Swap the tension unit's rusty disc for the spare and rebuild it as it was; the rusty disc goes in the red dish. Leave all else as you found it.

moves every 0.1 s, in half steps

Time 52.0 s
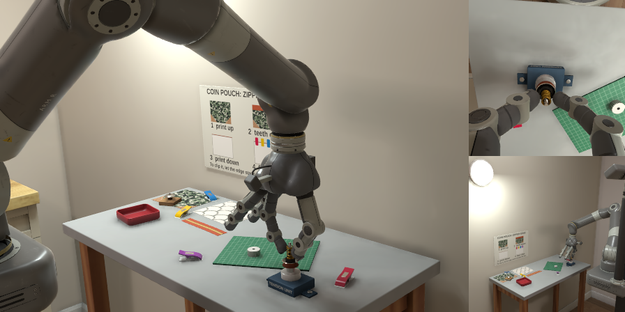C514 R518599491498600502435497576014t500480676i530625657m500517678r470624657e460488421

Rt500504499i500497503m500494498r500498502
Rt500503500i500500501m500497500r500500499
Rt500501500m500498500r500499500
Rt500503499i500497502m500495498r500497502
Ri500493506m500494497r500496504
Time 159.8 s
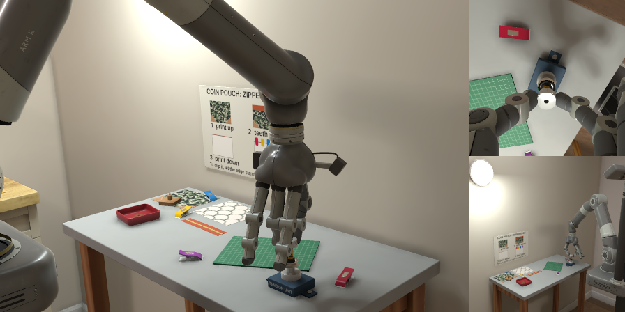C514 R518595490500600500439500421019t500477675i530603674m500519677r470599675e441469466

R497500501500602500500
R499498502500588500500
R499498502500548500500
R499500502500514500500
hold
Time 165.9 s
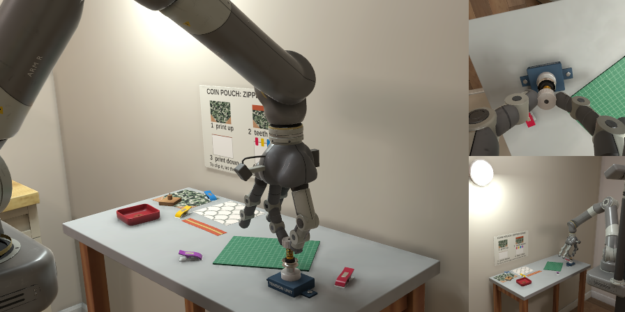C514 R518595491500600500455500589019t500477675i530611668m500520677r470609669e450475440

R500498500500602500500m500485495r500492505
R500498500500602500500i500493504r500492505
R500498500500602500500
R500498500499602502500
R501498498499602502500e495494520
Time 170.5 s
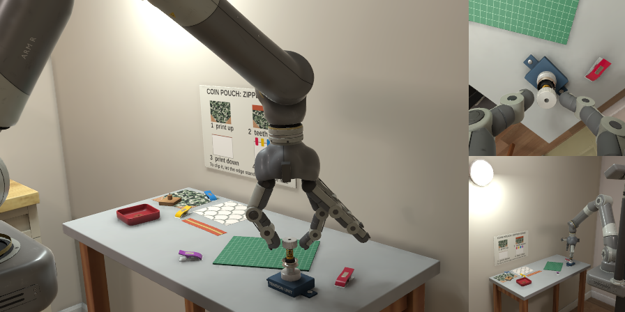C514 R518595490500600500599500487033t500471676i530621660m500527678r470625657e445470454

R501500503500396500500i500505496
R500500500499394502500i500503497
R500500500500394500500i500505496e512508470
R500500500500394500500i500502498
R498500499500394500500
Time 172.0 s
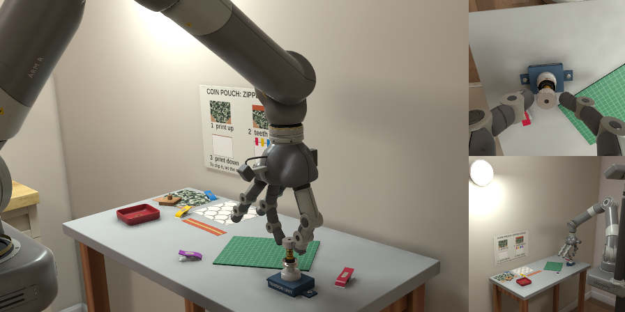C514 R518595491500600500447500585033t500471676i530625657m500527678r470625657e451475438

Rt500505500m500494500
hold
R502500501500502500500t500505500m500494500
Rt500505500m500496500
R500500500t500502499i500499501m500495498
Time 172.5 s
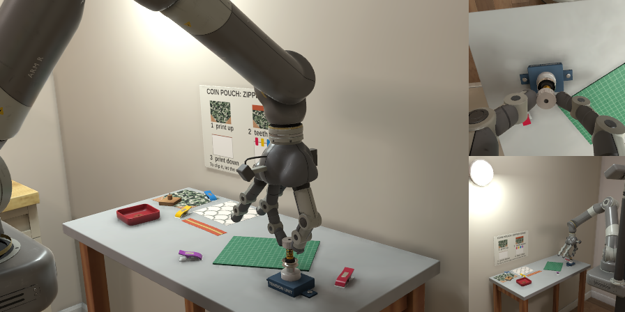C514 R518595491500600500447500585022t500476676i530625657m500521679r470625657e451475438

R500500500500502500500t500506498i500495505m500489496r500497503
R500500500500512500500t500510496i500493506m500483493r500493506
R500500500500548500500t500511496i500493506m500483493r500492507
R500498500500586500500t500511496i500492506m500482493r500492506
R500498500500602500500i500492506r500492506
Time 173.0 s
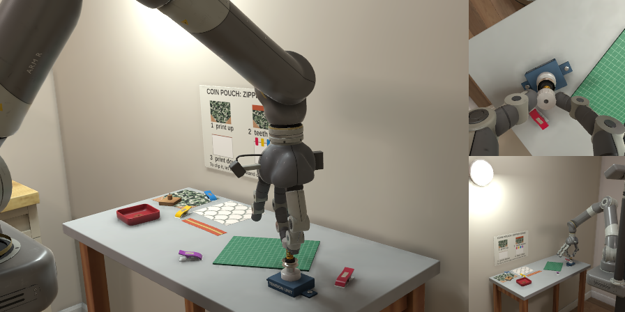C514 R518595491500600500481500598019t500477675i530617664m500519678r470617664e450474441

R501498498500604500500i500492506r500492506
R501498498500606500500i500492505r500492505
R501498498500608500500i500492505r500493505e492492521
R501498498500608500500
R501498498500606500500i500493504r500496502
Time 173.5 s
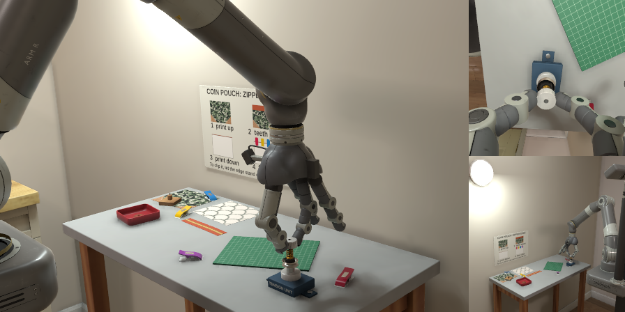C514 R518595491500600501581500559019t500477675i530605672m500519678r470607671e447472448

R498498499498606499500r500501499
R498498499500606500500
R499498497500604500500i500497501r500498501
R498500499500602500500e494498517
R498500499500602500500i500497501m500483494
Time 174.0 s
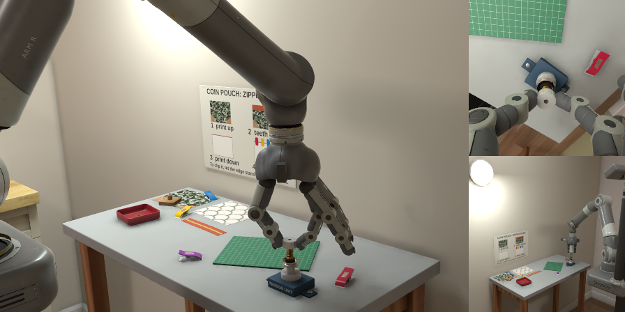C514 R518595491500600500596500472019t500477675i530598675m500519678r470604672e445470455

R498498499500602500500i500496501r500497502
R498498499499602502500
R498500499499602502500
R500500500500602500500
R500500500500602500500r500501499e493498515
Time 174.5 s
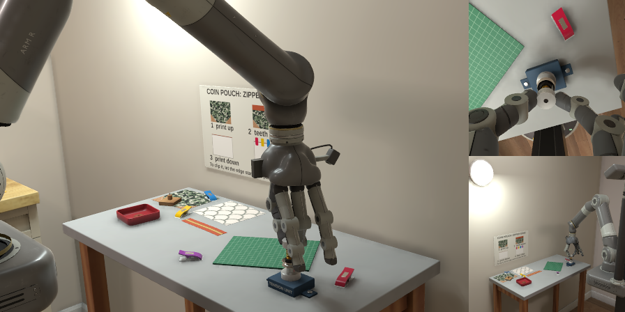C514 R518595490500600500522500402020t500477675i530594676m500519678r470601674e442469462

R500500500500586500500
R500500500500464500500
Rr500498501
hold
hold
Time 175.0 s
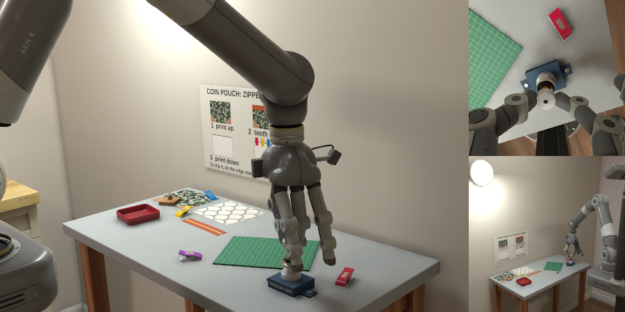C514 R518595490500600500527500404019t500476675i530594676m500519678r470601674e443469461

hold
Rt500506498m500491497
Rt500501500m500499500r500501500
Rt500499500m500501500
Rt500497500m500502500
Rt500496500m500503500
Rt500492500i500507497m500509500r500505497
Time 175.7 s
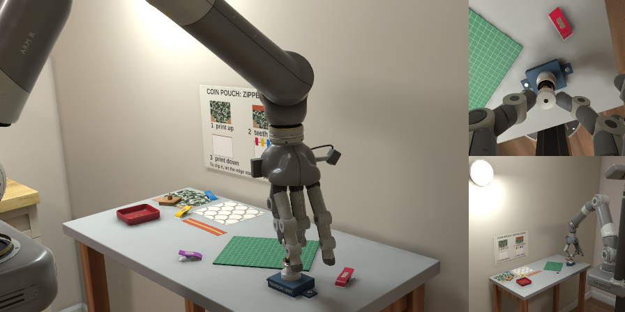C514 R518595490500600500527500404024t500474676i530594676m500521678r470601674e442469461

Ri500518490m500510500r500509494
Rt500496500i500518490m500507500r500517488
Rt500498500i500516490r500515489
Ri500512492r500511491
R500494500i500510492r500508493
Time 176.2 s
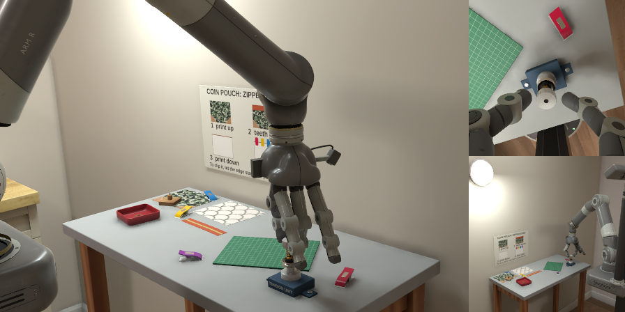C514 R518595490500600500527500404040t500468676i530616664m500530678r470619662e442469461

R500486500i500508494r500506495
R500470500
R500452500
R496438495
R485430486
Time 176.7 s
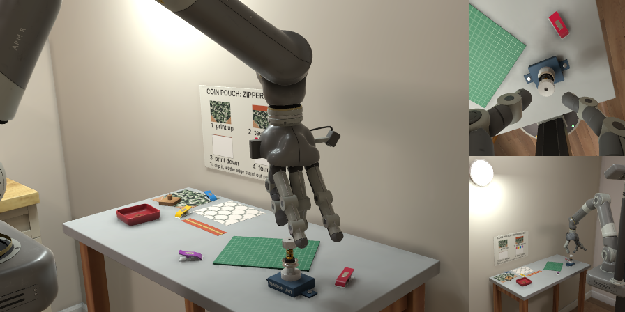C514 R518585490500600500527500404040t500467676i530624658m500530678r470625657e437466460

R475430480
R473434479i500501499
R481444481
R492462490
R499478497
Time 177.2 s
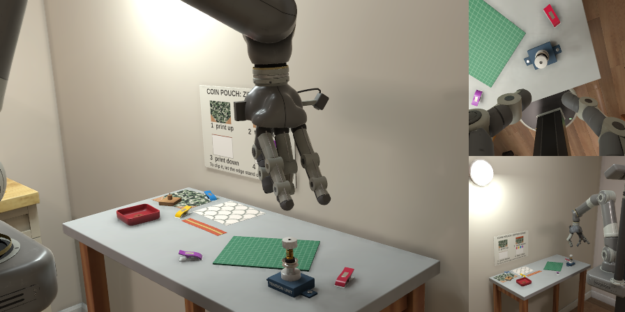C514 R512569485501600500527500404040t500467676i530623658m500530678r470625657e425461458

hold
hold
hold
hold
hold
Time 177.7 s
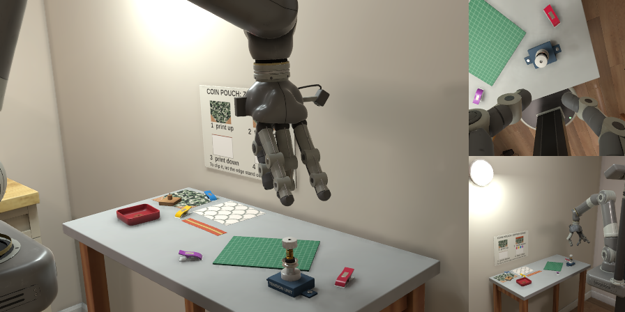C514 R512568485500600500527500404040t500467676i530623658m500530678r470625657e425461458

hold
hold
hold
hold
hold
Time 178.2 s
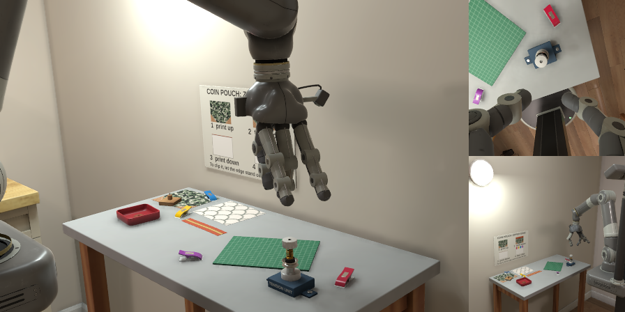C514 R512568485500600500527500404040t500467676i530623658m500530678r470625657e425461458

done
